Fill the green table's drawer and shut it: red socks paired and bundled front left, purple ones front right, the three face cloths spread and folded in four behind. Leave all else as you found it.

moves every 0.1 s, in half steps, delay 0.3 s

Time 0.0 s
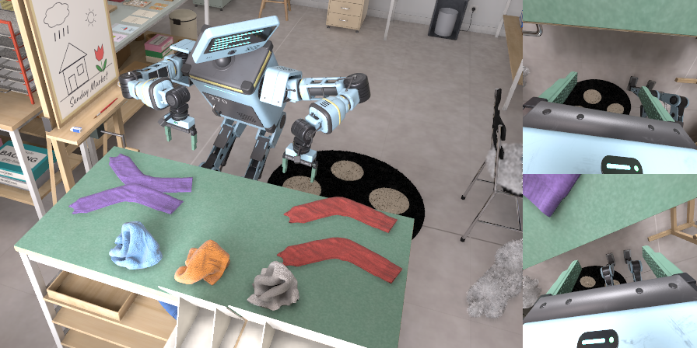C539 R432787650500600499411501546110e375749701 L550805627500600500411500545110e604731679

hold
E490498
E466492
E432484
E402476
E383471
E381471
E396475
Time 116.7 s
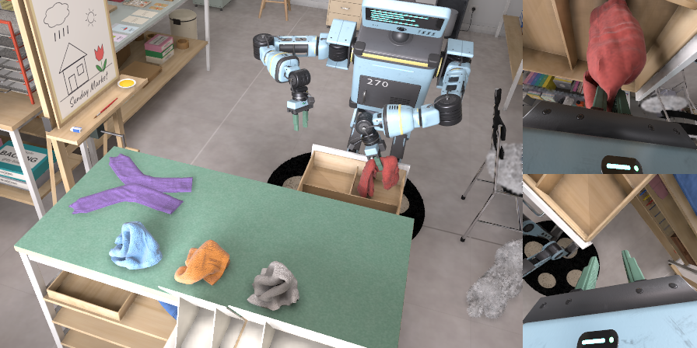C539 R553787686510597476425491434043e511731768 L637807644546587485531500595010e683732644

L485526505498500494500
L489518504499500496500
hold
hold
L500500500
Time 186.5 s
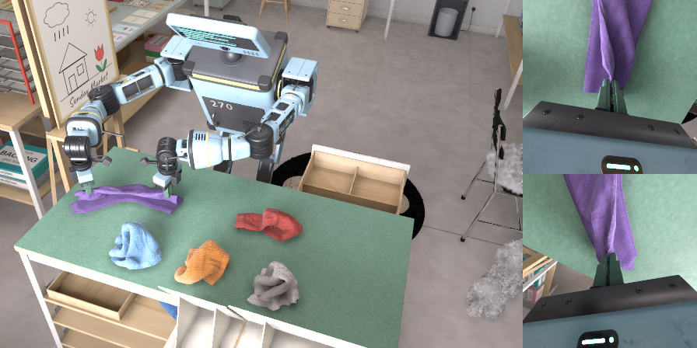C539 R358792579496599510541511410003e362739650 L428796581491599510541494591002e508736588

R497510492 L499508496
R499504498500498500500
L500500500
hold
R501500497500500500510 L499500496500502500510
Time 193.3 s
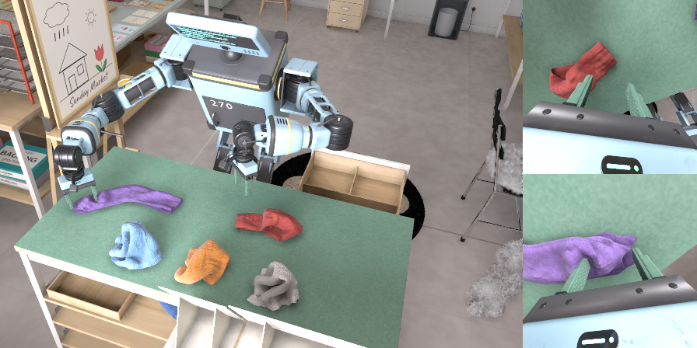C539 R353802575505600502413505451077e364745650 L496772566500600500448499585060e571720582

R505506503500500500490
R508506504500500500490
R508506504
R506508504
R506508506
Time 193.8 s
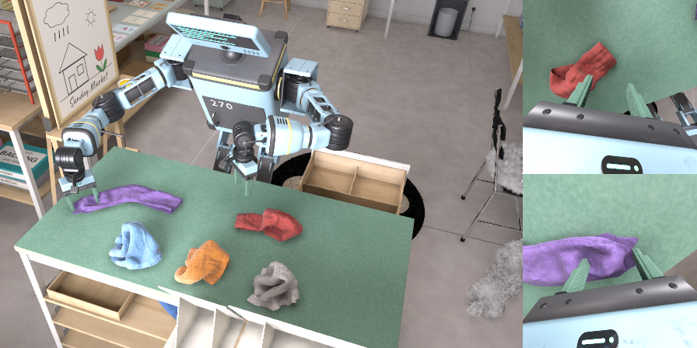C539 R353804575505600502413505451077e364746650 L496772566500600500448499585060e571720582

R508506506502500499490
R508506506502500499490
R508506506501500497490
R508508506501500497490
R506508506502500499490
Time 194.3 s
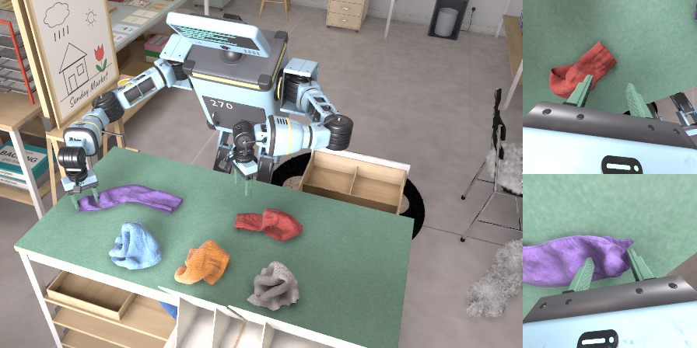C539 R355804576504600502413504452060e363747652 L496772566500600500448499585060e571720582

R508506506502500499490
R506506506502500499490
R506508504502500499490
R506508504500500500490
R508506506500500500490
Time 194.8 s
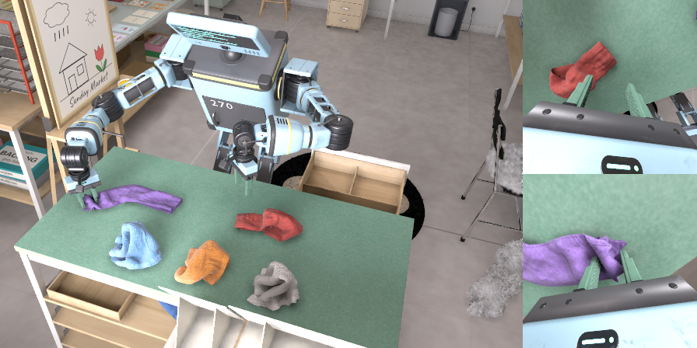C539 R357804577505600502413505452037e362747653 L496772566500600500448499585060e571720582

R506506504500500500490
R506508504
R506508504502500499495
R506508506502500499495
R506508504
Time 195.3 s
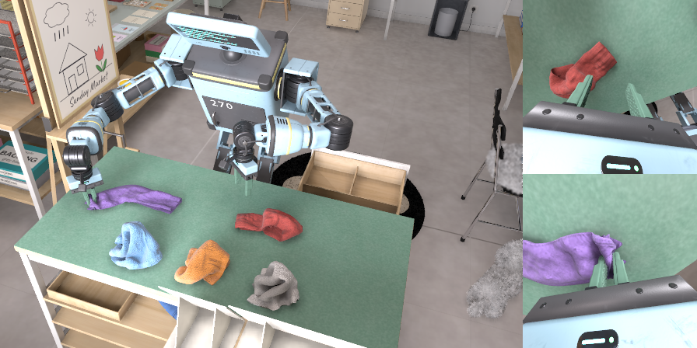C539 R359804578505600502412505452012e362748654 L496772566500600500448499585060e571720582

hold
hold
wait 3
R506498504
R508486506503502501500
R511474507501506502500
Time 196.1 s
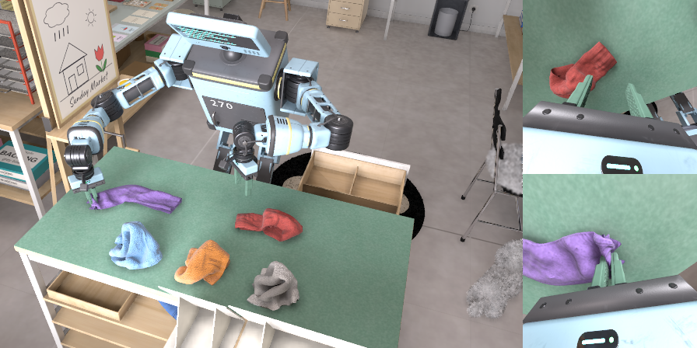C539 R360804579505600502412505452007e361748655 L496772566500600500448499585060e571720582

R516462509500506500500
R520462510500506500500
R522464509500508500500
R523468511501510502500
R523472511499510504500
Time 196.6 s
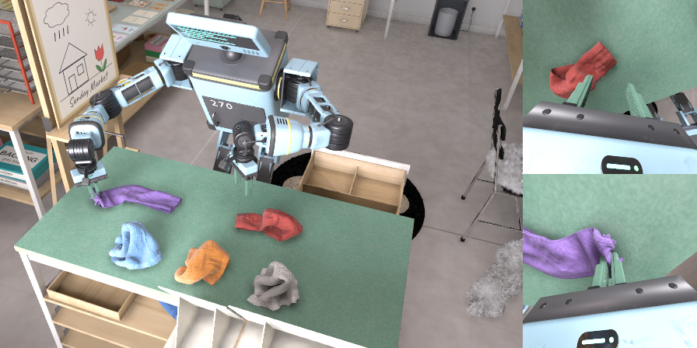C539 R363798581505600502411505455007e360747657 L496772566500600500448499585060e571720582

R525474513499510509500
R528474514498512511500
R532476514496514512500
R535478516496514512500
R535482516498514511500
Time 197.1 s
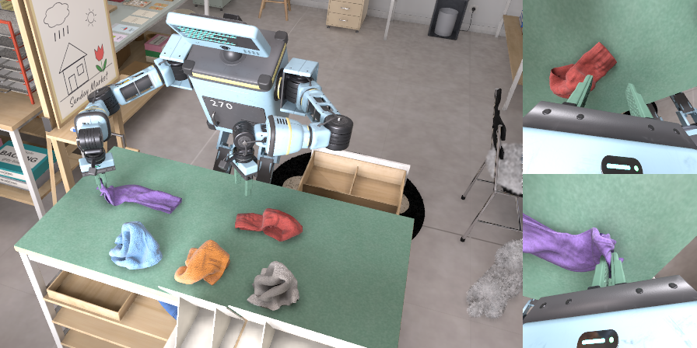C539 R370789584500600501407500464007e358745659 L496772566500600500448499585060e571720582

R536486513498514511500e498488494
R535492509498514511500e497480492
R534498507498514513500e504486486
R538502506497514516500e510490480
R542508505498514518500e514486474
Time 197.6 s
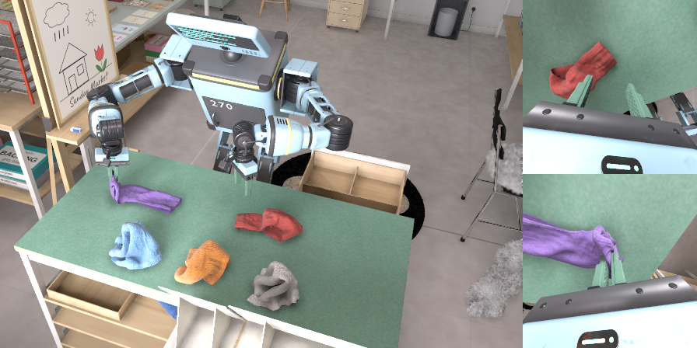C539 R380784588488599498403488477007e357744660 L496772566500600501448499585060e571720582

R541510503499514517500e519482468
R539514504499514517500e522482465
R534516501499516517500e523484467
R530518500498516518500e525484466
R525522500499512515500e523484469
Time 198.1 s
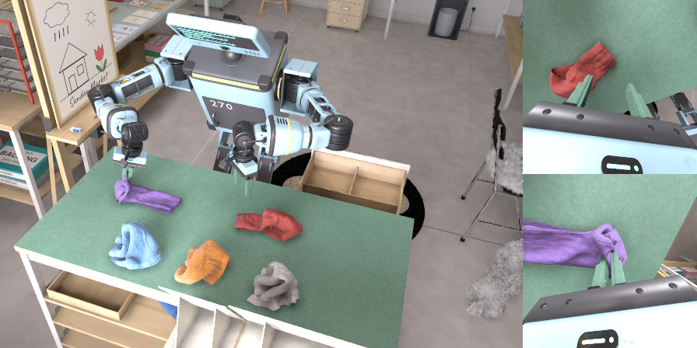C539 R390786589472596498404472490007e360740654 L496772566500600500448499585060e571720582

R521526499500508513500e524488471
R516532499499508511500e521490476
R513538500499508511500e523492475
R509534501501506508500e519500481
R504524501500504506500
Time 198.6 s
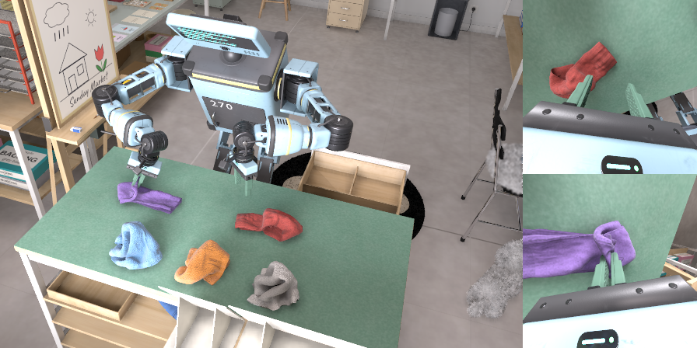C539 R397791589460591501409460501006e366736645 L496772566500600501448499585060e571721582

R500514500
hold
hold
hold
hold
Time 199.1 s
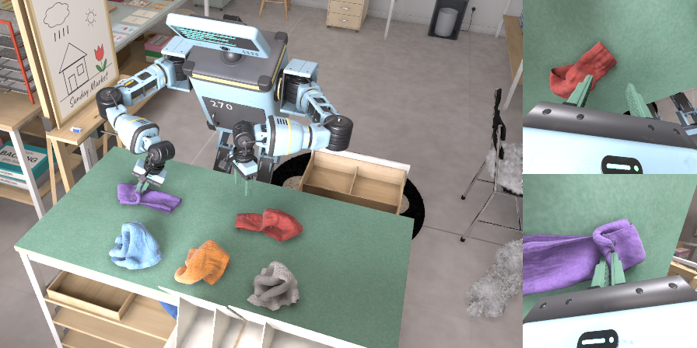C539 R399799589453588503412453505006e370736641 L496772566500600500448499585060e571721582

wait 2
R508498499501502502505
R514496497501502502525e513488487
R520494495e516482484 L502500499500498500500
R523490494499502498512e513482487 L506500498500494500500
R527488497500502494500e509488490 L526502489500486500500
R525484498499500492503 L551504481500478500500
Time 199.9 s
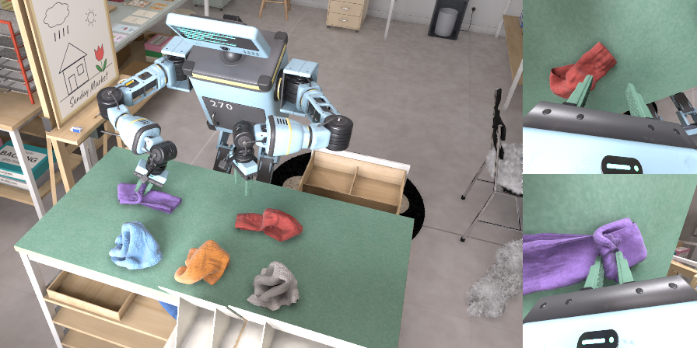C539 R401798589453588504412453506022e371735639 L496772566500600500448499585060e571721582

R523480499499500492500 L569506474500476500500e554498522
R516474499499500492506 L578506469500476500500
R506470500499498485500 L574506471501476502500
R494468502497496480505 L569510472503476503500
R480462505499496477500 L567510473504476505500
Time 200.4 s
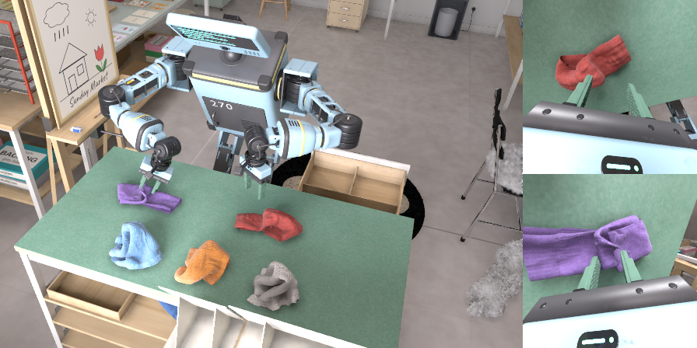C539 R408793588458591504409458507043e374732637 L508773561500600500434500575060e579721585

R471460508501496477506 L565510474504476505500
R465466510499496477500 L561512475504476505500
R461474509499496477500 L556512479504478507500
R457486510501494477500 L547514484504482507500
R455496509501492477504 L540514487504486505500e520500516
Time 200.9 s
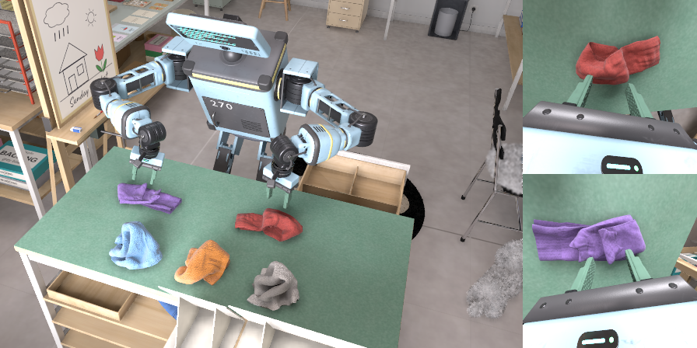C539 R404784589476597501403476503054e365728645 L528776554495600503418495558060e593723593

R448500509501490477500 L533514487504490505500
R442502511501490478500e470500548 L532514489502492506500
R434500512501490478500 L528518490502490506500
R434498510501490478500 L525518492504490505500
R441498507501492483500 L515514493502494506500
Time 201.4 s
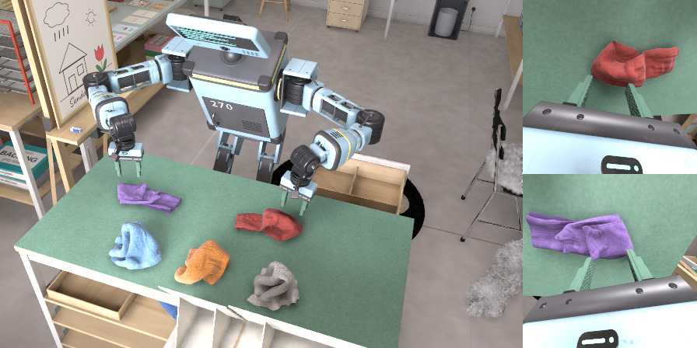C539 R392781591496600501400496497058e355729658 L539779550490599506412488545060e601725599

R458500506501494489503 L508510497501496504500
R478500503 L504506501
L502502499
R500500500500500500500
hold
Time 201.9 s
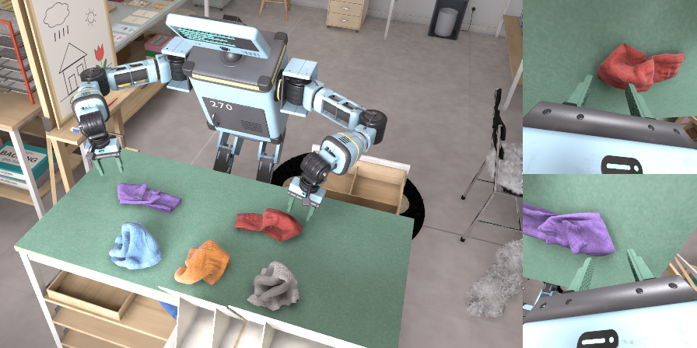C539 R376781594513599502402514489061e350730668 L544783548484599507409483539060e604727602

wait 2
R504510499500502500500 L498508501
R508520499500506500500 L499518503
R510530499500510500500 L497528505
R514538497499512498500 L498534507
R516542499499514498500 L498538507
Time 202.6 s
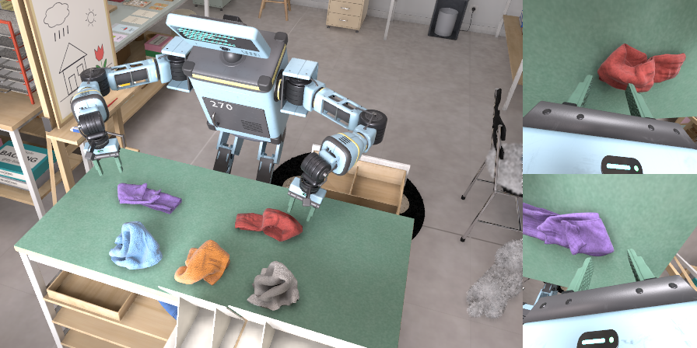C539 R376781594514599502402514489061e350730669 L545784548484599506409483539060e604727602

R516540499499514498500 L497538505499498498500
R516540499499512498500 L497536505
R516540499499512498500e503510497 L497536505e497504499
R512532498500510500500 L497530505
R508522497500508500500 L499520503
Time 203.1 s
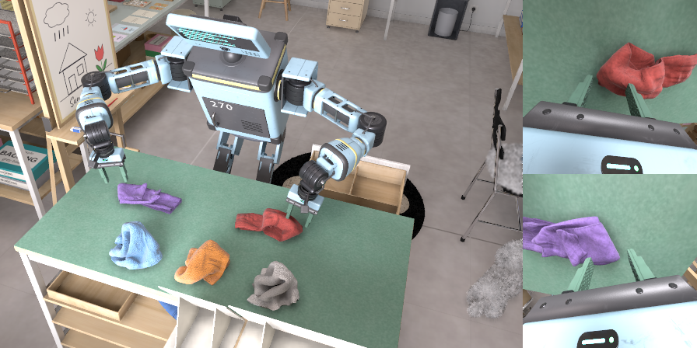C539 R380791594515599500401515500061e350735669 L544793550485599506409484538060e604730602

R504514501 L501512502
hold
hold
hold
R500500500 L500502500
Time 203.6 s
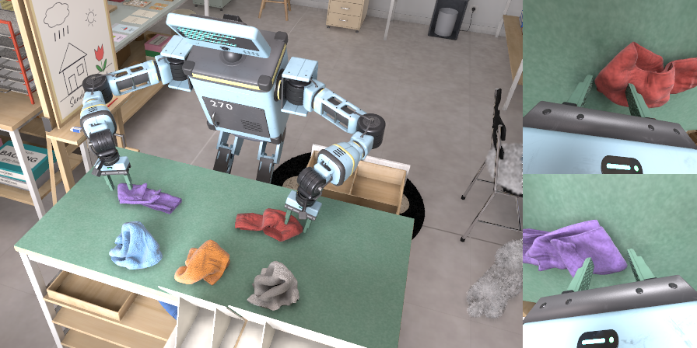C539 R382799593516599499402516508061e351737668 L543800551485599506409484538060e603731602

R500504500 L498504501
R500506500 L498506501
R502506499 L498506501
R502506499 L500508500
R502506499 L500508500
R500506500 L498506501
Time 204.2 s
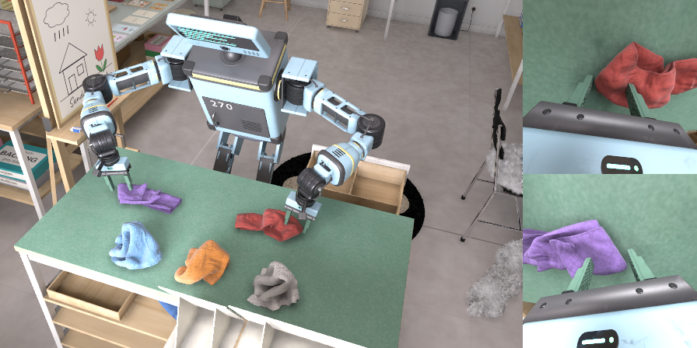C539 R383800593516599499402516508061e351737668 L543801551485599506409484538060e603731601

R500508500 L498506501
R500508500 L498506501
R502506499 L500508500
R502506499 L500508500
R502508499 L498506501
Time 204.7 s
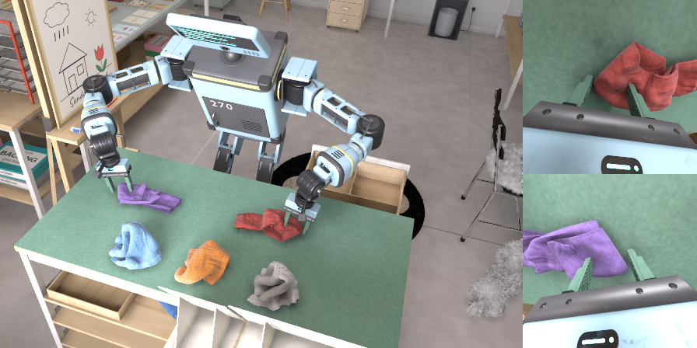C539 R383801593516599499402516508061e351738668 L543803551485599506409484538060e603732601

R500508500 L498506501
R500506500 L498508501
R503508501500500500493 L498506501500500500493
R506506500 L494506502
R511506501501500497491 L492504503500500500491
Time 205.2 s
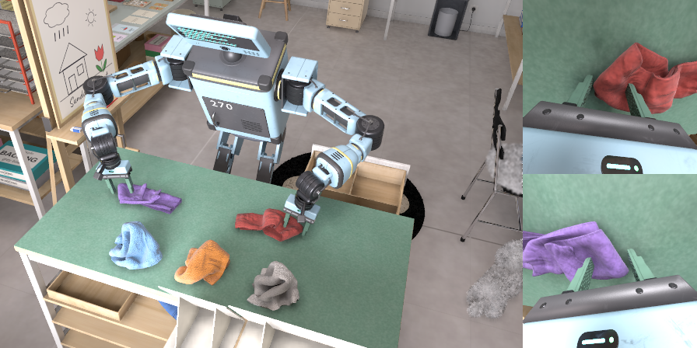C539 R383803593516599499402516508061e351739667 L543804551485599506409484538060e603732601

R513504500 L491504503
R510504499500500500490 L492504503500500500490
R510504499 L492504503500500500490
R506504500500500500490 L496504501500500500490
R508504499500500500490 L494506502
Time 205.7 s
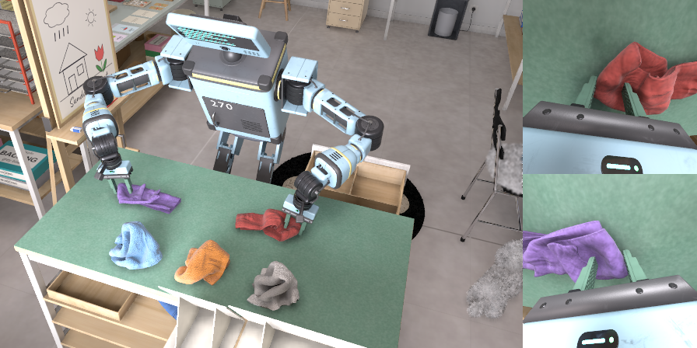C539 R384803593515599498402515509047e351739667 L542805552486599506409484538046e602733601

R506506498502500499493 L494506502500500500494
R508506499 L494506502
R506506500500500500490 L494506502499500498490
R506506500500500500490 L493506504499500498490
R506506498501500502493 L494508502501500497493
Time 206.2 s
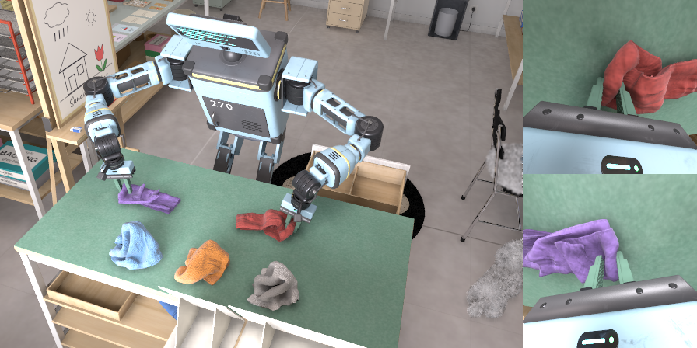C539 R387803593516599498402516509022e352739666 L540805553485599506409484538022e602733600

R508506497 L494508502502500499500
R508506497500500500495 L494506502500500500495
R508506499500500500495 L494506502500500500495
R506506500 L494506502500500500495
L496506501500500500495
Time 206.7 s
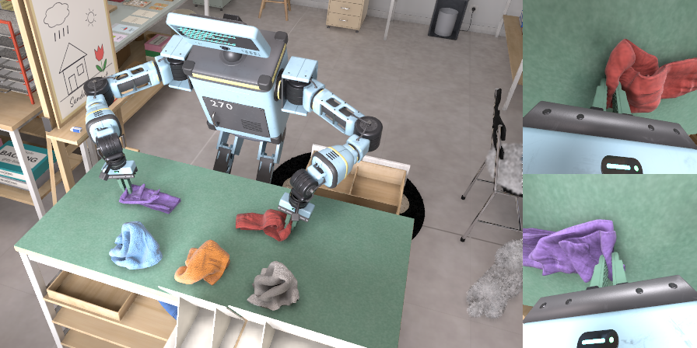C539 R388803593516599498402516509009e352740666 L538804553485599506409484538011e601733600

L498506501500500500495
hold
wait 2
R504492499501500502500 L496492501499500496500
R508476497502502506500 L491476503498502494500
R513458496503504509500 L483456506497502492500
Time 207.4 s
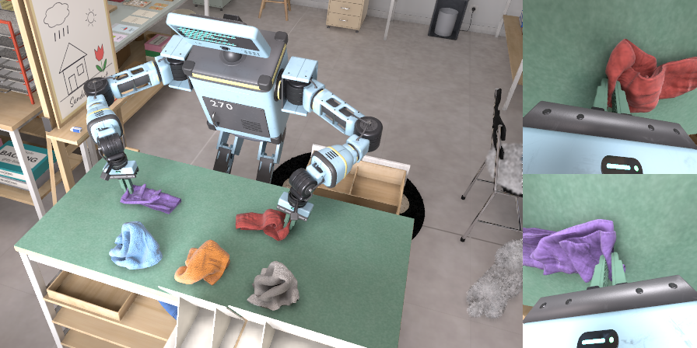C539 R389803593516599498402516509008e352740666 L537804554485599506409484538009e601733600

R518444496502506512500 L479440507496500489500
R518438496502506512500 L477436508496500487500
R518440496502506512500 L475436508496500489500
R520442497502506512500 L473438509496500489500
R523442499503506509500e513464475 L472440510496500489500e474470479
